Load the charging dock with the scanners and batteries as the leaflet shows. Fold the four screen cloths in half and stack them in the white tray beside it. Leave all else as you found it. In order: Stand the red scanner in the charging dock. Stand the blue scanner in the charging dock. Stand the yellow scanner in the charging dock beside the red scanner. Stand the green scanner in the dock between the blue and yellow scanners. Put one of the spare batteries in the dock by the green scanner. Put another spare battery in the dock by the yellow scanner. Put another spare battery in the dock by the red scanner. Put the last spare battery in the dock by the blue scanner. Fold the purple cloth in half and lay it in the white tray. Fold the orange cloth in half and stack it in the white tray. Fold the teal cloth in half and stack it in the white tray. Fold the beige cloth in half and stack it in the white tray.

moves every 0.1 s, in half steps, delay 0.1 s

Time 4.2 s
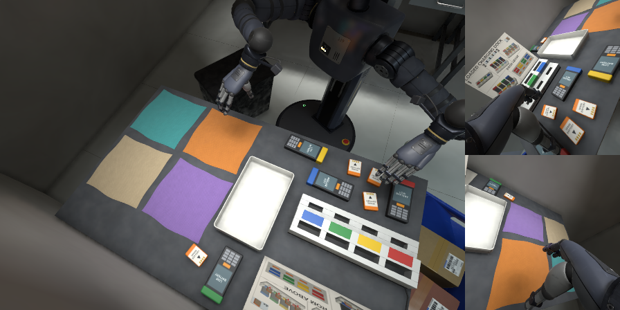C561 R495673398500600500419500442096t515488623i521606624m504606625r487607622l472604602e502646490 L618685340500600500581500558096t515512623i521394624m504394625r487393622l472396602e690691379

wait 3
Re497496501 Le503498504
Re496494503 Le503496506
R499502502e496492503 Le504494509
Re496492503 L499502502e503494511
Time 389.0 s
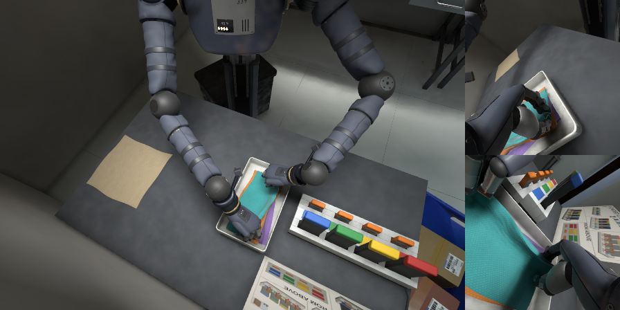C561 R500714296488597477589500455021t515529624i524565625m506565625r490540565l478539560e439650379 L528714340500600500589500455018t515470624i524437625m506437625r490460566l479461559e597641382

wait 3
R504490497 L501490498
R510478494 L503478499
R515468492 L505466498e514480496
R517464493 L506462497e514476496
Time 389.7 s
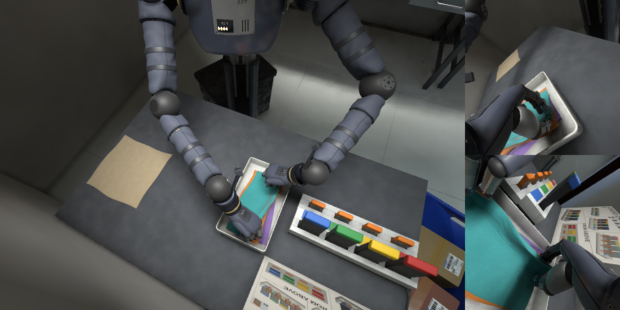C561 R501712295488597477589500455020t515529624i524564625m506565625r490540565l478539560e439649379 L528712340500600500589500455018t515470624i524437625m506437625r490460566l479461559e597640382

R517460493 L506460497
R513458493 L504458497
R506456497 L500458500
R499456502 L499460502
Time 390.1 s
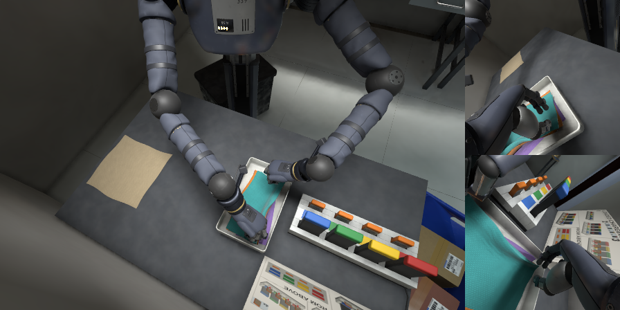C561 R504703294488597477589500455020t515529624i524564625m506565625r490540565l478539560e440646376 L529703340500600499589500455018t515470624i524437625m506437625r490460566l479461559e600636382

R494456503 L496460503
R490458506 L493460505
R485462510 L488462509
R481464515 L484466512
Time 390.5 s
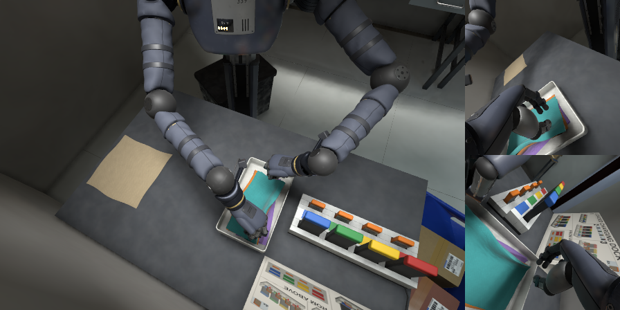C561 R503694294488596477589500455020t515529624i524564625m506565625r490540565l478539560e436645375 L529695340500600499589500455018t515470624i524437625m506437625r490460566l479461559e602633382

R474468518e459496500 L481468515
R473472520 L479470518
R471476523 L475474521
R471480523 L475478521
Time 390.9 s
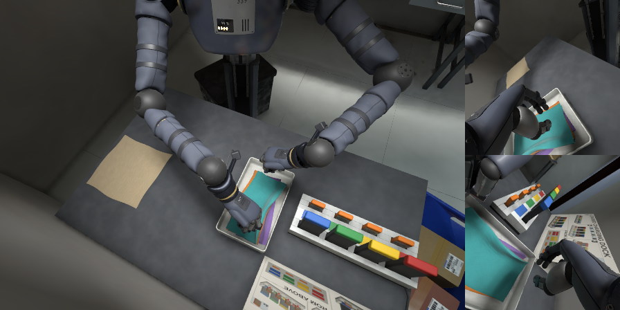C561 R498687298488596476589500455020t515529624i524564625m506565625r490540565l478539560e428644376 L525688343500600500589500455018t515470624i524437625m506437625r490460566l479461559e603631381

R476486519 L479484518
R484490512 L484488512
R492496507 L492494507
hold
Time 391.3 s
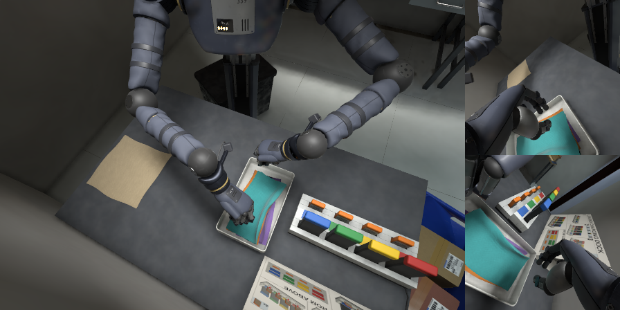C561 R494684302488596476589500455020t515529624i524564625m506565625r490540565l478539560e422645378 L520684347500600500589500455018t515470624i524437625m506437625r490460566l479461559e602631380

hold
hold
B500500496
L500500500 B500500483
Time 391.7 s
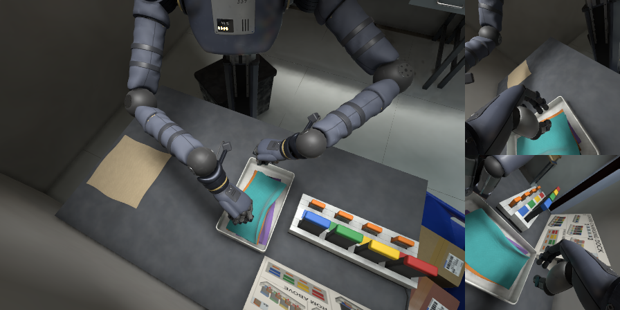C561 R493684302488597477589500455020t515529624i524564625m506565625r490540565l478539560e421645378 L520684347500600500589500455018t515470624i524437625m506437625r490460566l479461559e602631380

R498500499 L498500499 B500500464
R494500499 B500500448
B500500438
B500500435
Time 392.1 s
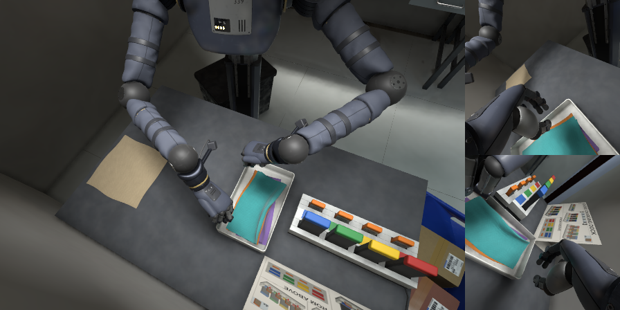C561 R475684303485597478584500445020t515529624i524564625m506565625r490540565l478539560e414645385 L507684345500600500584500445018t515470624i524437625m506437625r490460566l479461559e595631371

R499498502 L497500501 B500500438
B500500449
B500500464
R504500500 L504500500 B500500483
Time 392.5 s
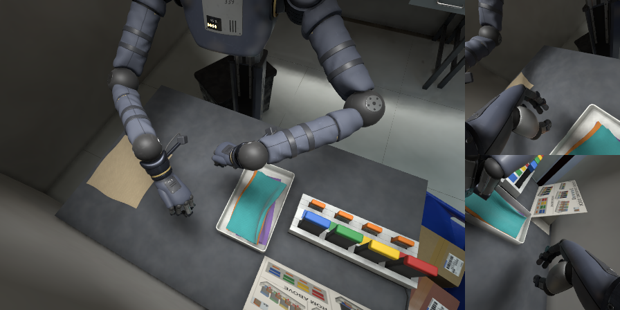C561 R449684309482597481573500432020t515529624i524564625m506565625r490540565l478539560e402645401 L487684345500600500573500432018t515470624i524437625m506437625r490460566l479461559e577631355

hold
R505500498
L504498500
hold
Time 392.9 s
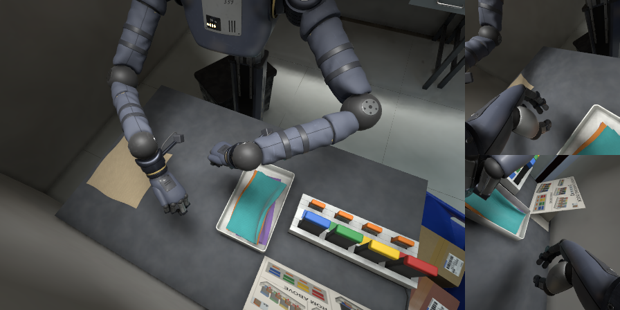C561 R447684310482597481572500431020t515529624i524564625m506565625r490540565l478539560e401645404 L486684345500600500572500431019t515470624i524437625m506437625r490460566l479461559e574631352

hold
L497500501
hold
hold
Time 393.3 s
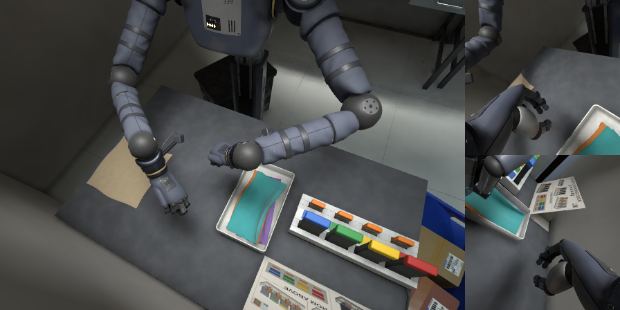C561 R447684310482597481572500431020t515529624i524564625m506565625r490540565l478539560e401645404 L486684345500600500572500431019t515470624i524437625m506437625r490460566l479461559e575631352

hold
hold
R479500505501498498500t500493500i500508500m500507500 L476500507500498500500t500507500i500493500m500493500
R459500509504496497500t500484500i500516500m500515500 L450502516t500515500i500484500m500485500
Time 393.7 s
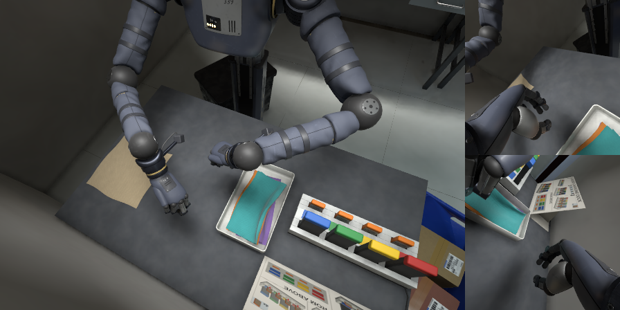C561 R447684310482597481572500431021t515529624i524564625m506565625r490540565l478539560e401645404 L486684345500600500572500431019t515470624i524437625m506436625r490460566l479461559e575631352

R438502514505494496500t500483500i500517500m500516500 L428502524500496500500t500521500i500479500m500480500
R428502515505492496500m500511500 L416502529500494500500m500485500
R424504518505490496500 L412502532500494500500
R428504520507490495500 L414504533502494501500m500497500
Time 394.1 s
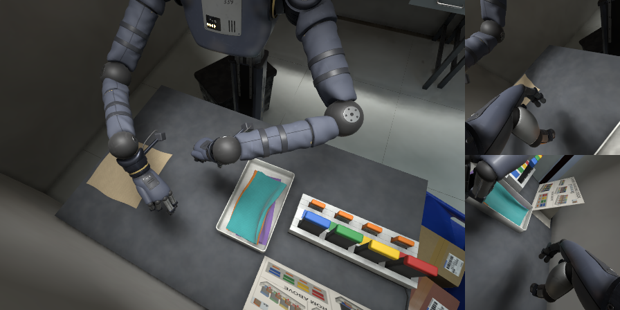C561 R434684313486598483576500435055t515512624i524581625m506581625r490540565l478539560e395644408 L470684350500600500575500433059t515490624i524416625m506416625r490460566l479461559e564634350

R428504520507492495500 L414504533502494501500e430508491
R428502520506492494500 L414504533499494502500
R427504522505492496500 L414502533499494502500
R426506523506492497500 L415504535500494500500
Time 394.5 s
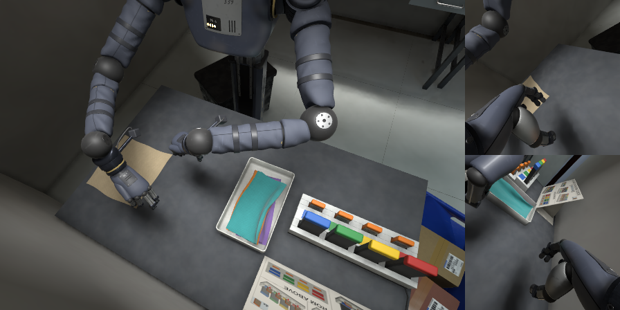C561 R419685317491599487580500440056t515511624i524582625m506582625r490540565l478539560e388643412 L452685357500600501577501437063t515492624i524415625m506415625r490460566l479461559e548636348

R429506523506492497500 L415504535500492500500
R430504524507492495500 L415504535499492502500
R430504524506492497500 L416504536499490502500
R429504523506492497500 L416506536499490502500
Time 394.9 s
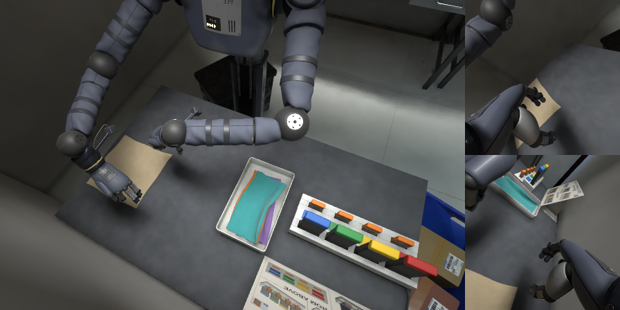C561 R404686322494599491583500445056t515511624i524582625m506582625r490540565l478539560e383641416 L433686365500600501581501441063t515492624i524415625m506415625r490460566l479461559e532638350

R428506524506492497500 L415506538499488502500e426498519
R429506525506492497500 L415506538499488502500e426496523
R431508526506492497500 L415506538499490502500e424484522
R431506526505492496500 L415506538499490502500e423476524
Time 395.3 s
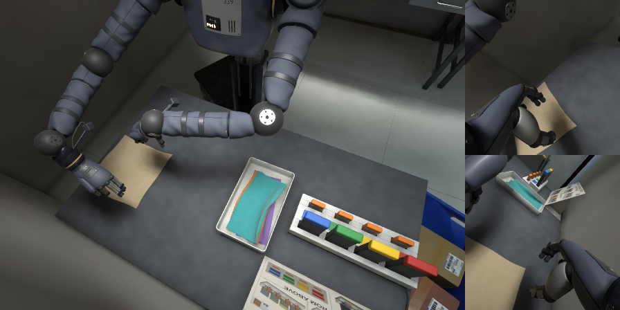C561 R388687328497600495587500450056t515511624i524582625m506582625r490540565l478539560e380638417 L415688373500600501585501448063t515492624i524415625m506415625r490460566l479461559e516638354

R430508528505492496500 L418506537500488500500e423482533
R433508527506492497500 L421506537500488500500e427490542
R447506521505492498500 L435506531499492502500e442494539
R467504514 L456504522499494502500
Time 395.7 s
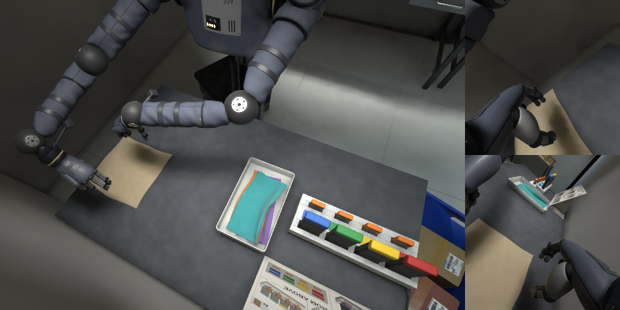C561 R374689334501600498589498455056t515511624i524582625m506582625r490540565l478539560e379633415 L398689381500600501589500455063t515492624i524415625m506415625r490460566l479461559e499634362

R485502508502498501500 L481502510
hold
hold
hold
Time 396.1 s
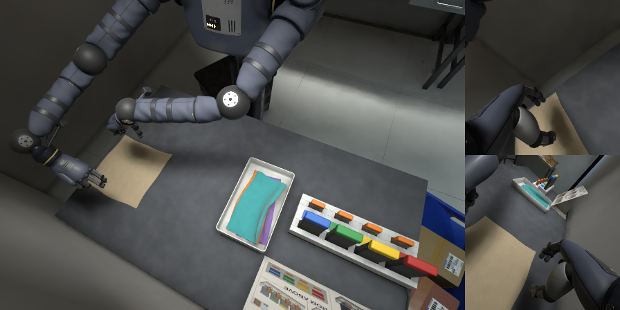C561 R371690335501600499590499457056t515511624i524582625m506582625r490540565l478539560e379631413 L394690383500600501590501456063t515492624i524415625m506415625r490460566l479461559e493634366

L500502500
R500508500e501506498 L500508500e500508500
R500522500e501522498 L500522500e500522500
R500538500e501536498 L500538500e500538500
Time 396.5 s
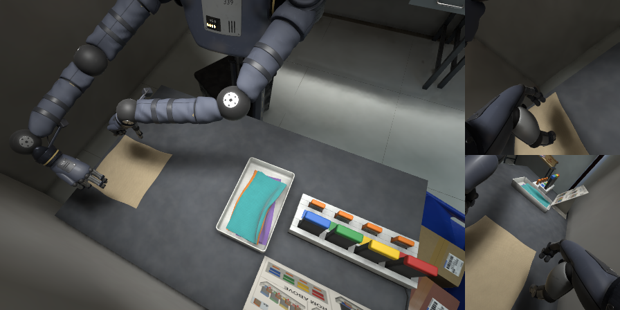C561 R371691335501600499590499457056t515511624i524582625m506582625r490540565l478539560e379632413 L394691383499600501590501456063t515492624i524415625m506415625r490460566l479461559e493634366

R500550500e504544497 L500550500e501546503
R500550500e505542496 L500548500e501546503
R500544500e502538496 L500542500e500540500
R500538500e498538499 L500538500e501538498
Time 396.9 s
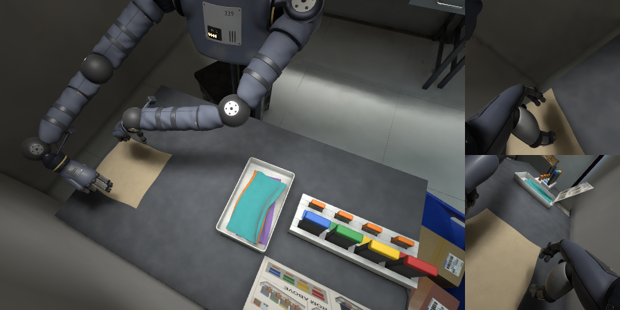C561 R371701335501600500590499457056t515511624i524582625m506582625r490540565l478539560e380640412 L394701383499600501590501457063t515492624i524415625m506415625r490460566l479461559e493643366

R500538500e500542500 L502540501e501542498
R500542500e500542500 L500542500e500544500
R503542499e500542500 L500542500e500544500
R500538500e499542502 L500538500e501540498
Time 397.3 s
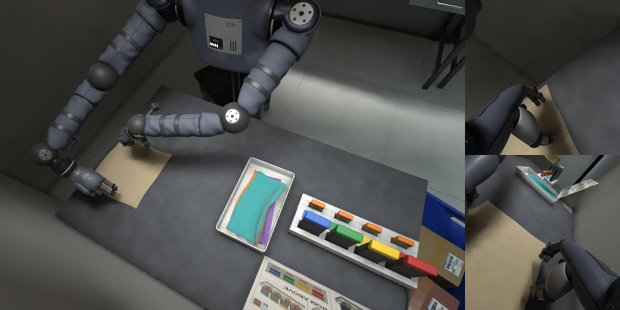C561 R371710335501600500590499457056t515511624i524582625m506582625r490540565l478539560e380649412 L394710383499600501590501456063t515492624i524415625m506415625r490460566l479461559e493652366

R502528501e495540504 L502528501e501534494
Re496522503 Le501518494
R500500500
L500498500
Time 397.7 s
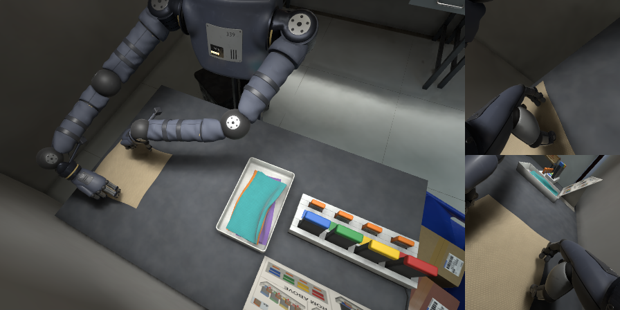C561 R371715335501600499590499457056t515511624i524582625m506582625r490540565l478539560e379656413 L394714383499600501590501456063t515492624i524415625m506415625r490460566l479461560e493659366

hold
hold
R501510503 L497504496
R501518503 L496506495499500502500
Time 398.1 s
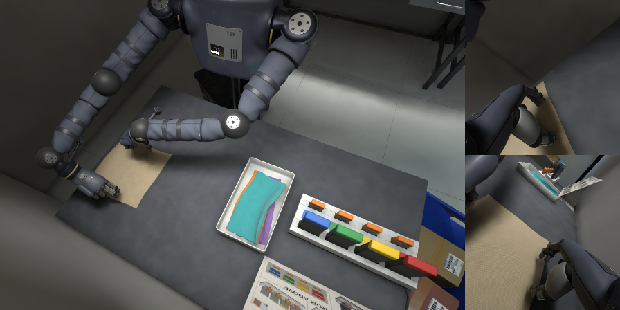C561 R371715335501600499590499457056t515511624i524582625m506582625r490540565l478539560e379656412 L394715383499600501590501456063t515492624i524415625m506415625r490460566l479461559e493658366

R501520503
R502516501 L500504500
R502514501
R500510500 L500504500
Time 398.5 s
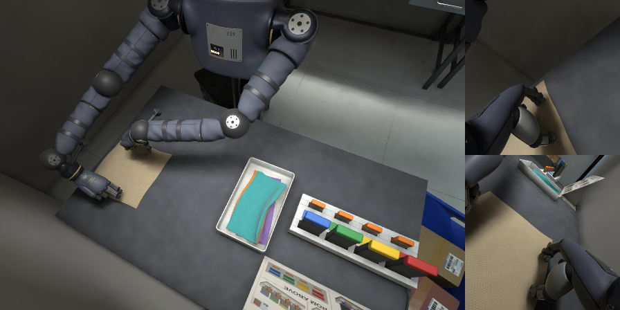C561 R371718336501600499590499457056t515511624i524582625m506582625r490540565l478539560e380657412 L393716382499600500590501456063t515492624i524415625m506415625r490460566l479461560e493659366

R500508500 L500502500
R500508500
Rt499501500
Rm500501500
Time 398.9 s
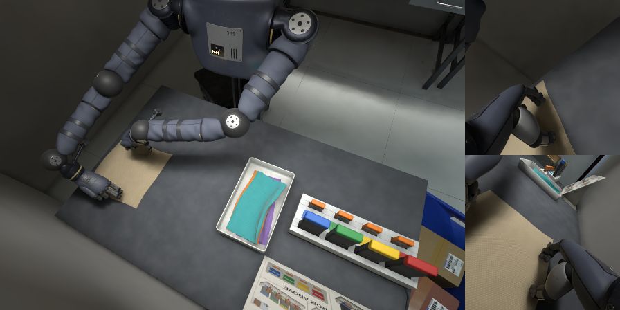C561 R371719336501600499590499457057t515510624i524582625m507582625r490540565l478539560e381657412 L393716382498600500590501456063t515492624i524415625m506415625r490460566l479461560e493659366

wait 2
Rt499506500i500496500m500496500
Rt499513500i500488500m500488500
Ri500488500
Rt499500500i500488500m500488500
Rt500498500i500495500m500495500
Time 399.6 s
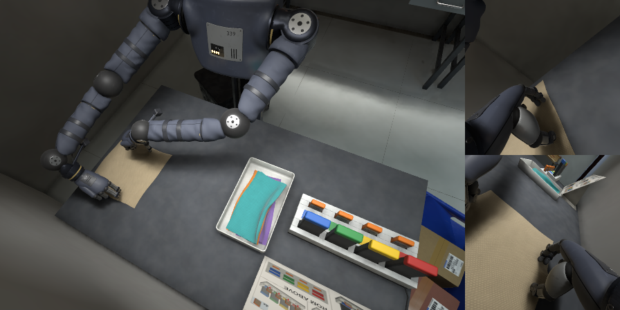C561 R371719336500600499590499456043t515514625i524571625m507573625r490540565l478539560e381657412 L393716382499600500590501456063t515492624i524415625m506415625r490460566l479461559e493659366

Ri500497500m500495500
Rt500509499i499499499m500498499l500500499
Rt500518498i499495499m499495498r500500497l501500497
Rt501525496i499492498m499492497
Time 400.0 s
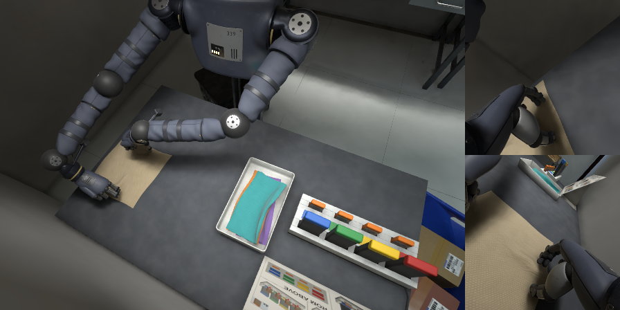C561 R371719336500600499590499457040t515513624i524566625m507568625r490540565l478539559e381657411 L393716382498600500590501456063t515492624i524415625m506415625r490460566l479461559e493659366

Ri499492498m499492497l501501497
Rt501520496i499493498m500493498r500500497l501501497
Rt501514497i499494499m500494499
Rm500495500r500500497l500500498
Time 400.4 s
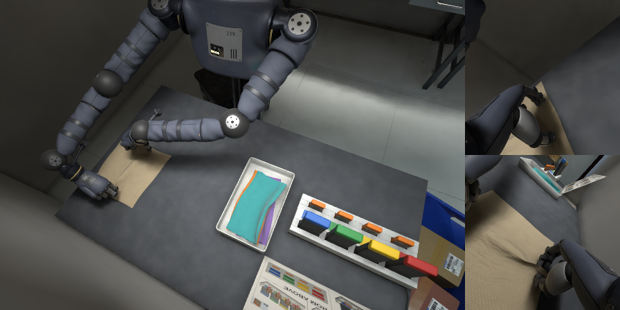C561 R371720336500600499590499457010t516534621i522557623m506559622r491540561l479540555e381657412 L393716382499600500590501456063t515492624i524415625m506415625r490460566l479461560e493659366

Ri500495500m500496500r499500497l500500498
R500504500t500504500i500497501m500497501l500500498
Ri500497500r500501498l500501498
Rt500509498i500495499m500495499r500501498
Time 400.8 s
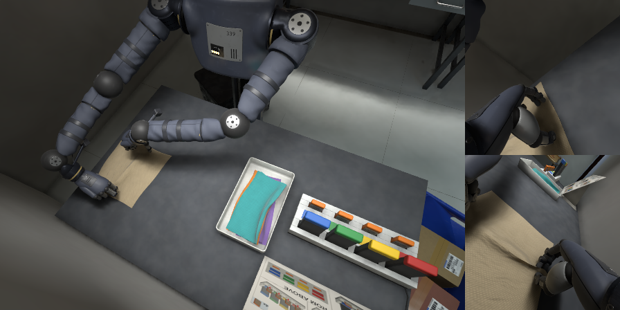C561 R371719335501600499590499457007t516534622i523555624m506556623r490540558l479540553e381657411 L393716382499600500590501456063t515492624i524415625m506415625r490460566l479461559e493659366

Rt500511497i500494498m500494498l500501499
Rm500494498r500501499l500501499
R499504502t500510497i499494499m500495499
Rt500509497i499494499m500496499r500501499
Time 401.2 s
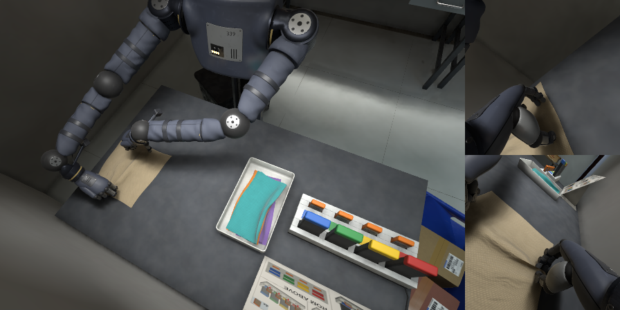C561 R371719335501600499590499457001t517537622i523553624m506552623r490542557l478541551e381657411 L393716382499600500590501456063t515492624i524415625m506415625r490460566l479461559e493659366

Rt500510497i499493499m500495499r499501499
Rt500511497
Rt500512496i498493498m499495498
R498502504t500514496i498492498m499494498r500501500
hold
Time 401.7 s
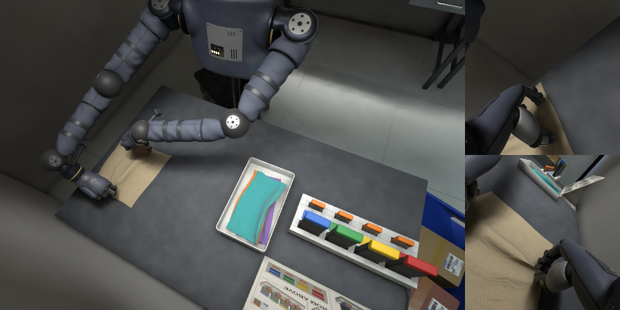C561 R371719335501600499590499457001t517536623i523551625m506551624r490542556l478541551e381657411 L393716382499600500590501456063t515492624i524415625m506415625r490460566l479461559e493659366

hold
Rt500516495i498491497m500494498
hold
Rt500517494m500494497
Ri498490496m499494497
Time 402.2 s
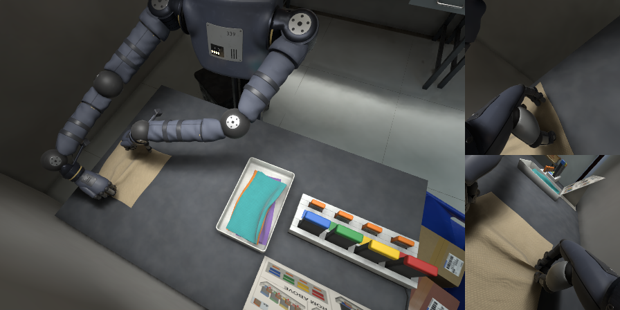C561 R371719335501600499590499457000t517535624i523551626m506549624r490543556l478541551e381657412 L393716382499600500590501456063t515492624i524415625m506415625r490460566l479461560e493659366

Rt500518494
R496504503m499494497 Lt500496500i500503500m500503500
R496502503 L497506496t500491500i500504500m500504500r500500499l500500499
R496498503 L496512495t500497500i500503500m500503500r500499500l501500500
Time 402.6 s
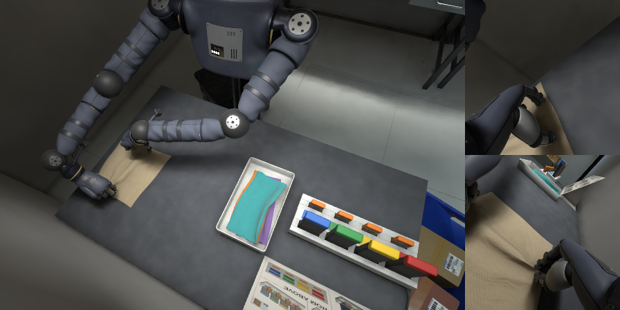C561 R371719335501600499590499457000t517535624i524550626m506549624r490543556l478542551e381657412 L393716382499600500590501456060t515490624i524416625m506416625r490460566l479461559e493659366

R497496501 L496514498t500490499i499505500m500505499r500500499l500500499
R500492500 L498512499t500502500i499500500m501500500r500500501l500500501
R500490500 L501510498i500499500m500499500
R500490500 L502506501
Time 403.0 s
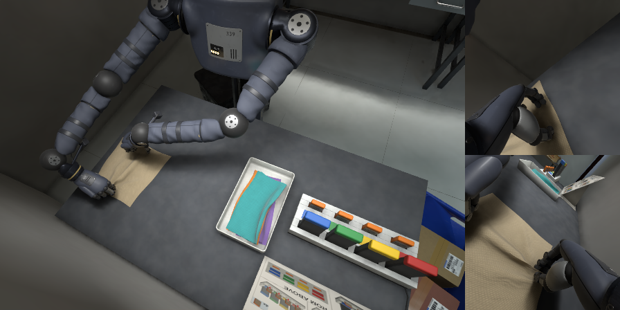C561 R371718336501600499590499457000t517535624i524550626m506549624r490543556l478541551e380657412 L393719381499600500590501456050t515484624i523420625m507420625r490460566l478461559e492660368

R500492500 L502506501
R500494500 L500506500t500502500r500500499
Lt501502500
Lt501503500
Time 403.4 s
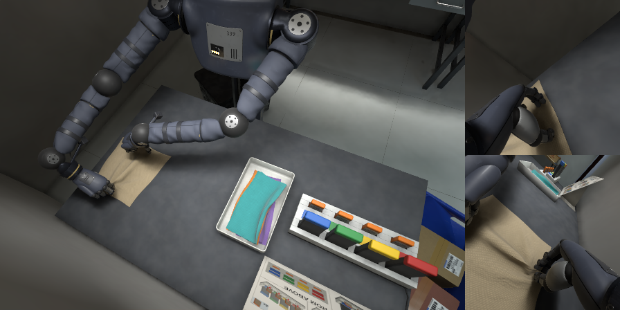C561 R371716336501600499590499457000t517535624i524550626m506549624r490543556l478541551e380657413 L393719382499600500590501456054t514487624i524418625m506418625r490460566l478461560e492660368

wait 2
Lt501492500i500508500m500508500
Lt500488500i500512500m500512500
Li500512500m500512500
Lt501499500i500505500m500503500
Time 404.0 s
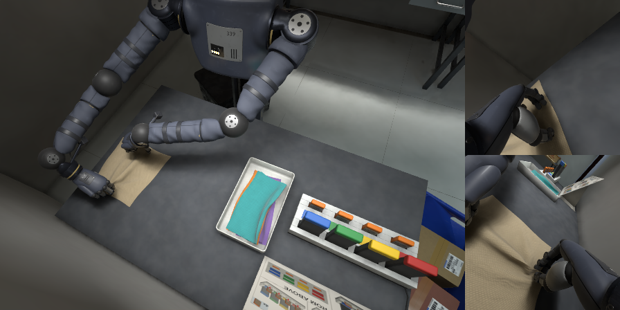C561 R371716336501600499590499457000t517535624i524550626m506549624r490543556l478541551e380657413 L393719382499600500590501456043t514484624i524425626m506427625r490460566l478461560e492660368

Lt501491499i500504499m500502499r500500499l501500499
Lt502483497i499508498m500506498r500500497l501500497
Lt502477495i499510498m500509497
Lr500500497l501500497
